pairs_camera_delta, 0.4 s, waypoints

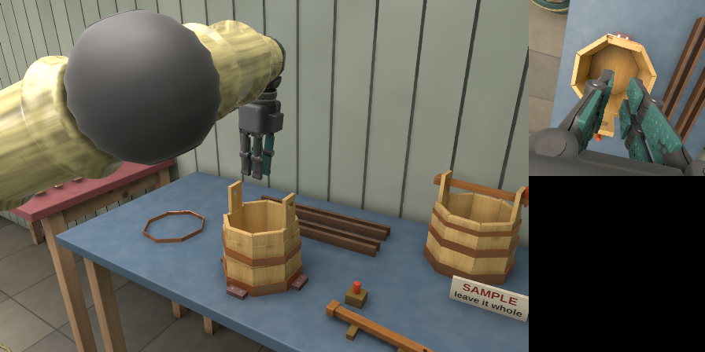R -18 -20 842, -7 90 42, 55 -31 77, 19. Camera 563, -3 -93 -37

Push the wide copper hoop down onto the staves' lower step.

position x=-87 y=-6 z=+60 rotation rx=-10.9 ry=+6.2 rz=-15.6
